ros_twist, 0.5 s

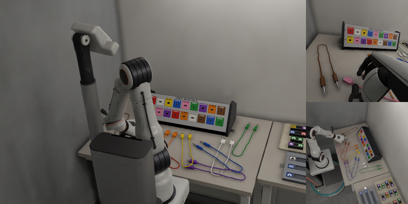R 407 289 38, 19 31 -93, 85 -52 0, 17, tips 24 39 154, 25 93 156, 9 62 105, -14 58 94, -30 55 85. Base. Camera -1006 -509 1178, 79 36 -50, 38 -92 -7

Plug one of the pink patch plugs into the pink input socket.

twist: {linear: {x: 0.028, y: 0.029, z: -0.038}, angular: {x: -0.02, y: 0.01, z: -0.16}}
gripper: {position: 0.017}
thumb: {thumb_x: 0.000, thumb_y: 0.000, thumb_z: 0.000}
index: {index_x: 0.000, index_y: 0.000, index_z: 0.000}
middle: {middle_x: 0.000, middle_y: 0.000, middle_z: 0.000}
ring: {ring_x: 0.000, ring_y: 0.000, ring_z: 0.000}
little: {little_x: 0.000, little_y: 0.000, little_z: 0.000}
cmd_vel: {linear: {x: 0.000, y: 0.000}, angular: {z: 0.000}}
